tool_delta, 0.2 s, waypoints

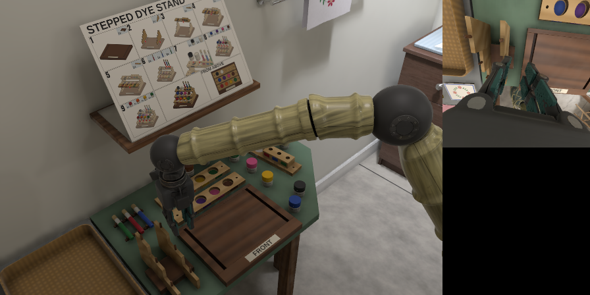R -141 817 703, 0 100 0, 87 0 49, 30. Base. Camera 976, -3 63 77, 100 4 0

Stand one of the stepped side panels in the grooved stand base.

R497471498501500479500 B500500500
